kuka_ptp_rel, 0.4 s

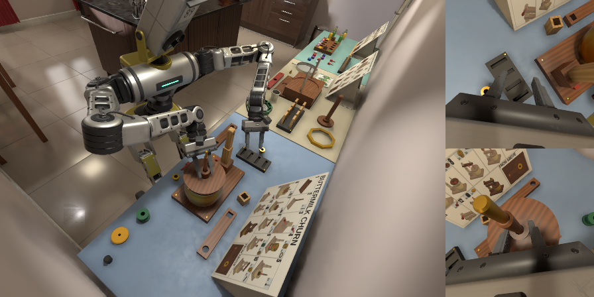R joints 108 23 -108 123 -116 90 120, 431 -81 944, 59 -18 -79, -30 -95 -1, 34. L joints 109 68 -122 127 -110 47 33, 431 213 884, 43 -28 -86, -53 -84 0, 52. Torso joints 357. Base. Camera 749 -394 1581, -42 52 -74, 68 72 12

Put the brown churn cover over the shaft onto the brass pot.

R: PTP_REL {A1 -1.09, A2 -0.39, A3 -0.82, A4 -0.03, A5 -1.37, A6 -0.22, A7 0.85}
R: GRIP(1.4)
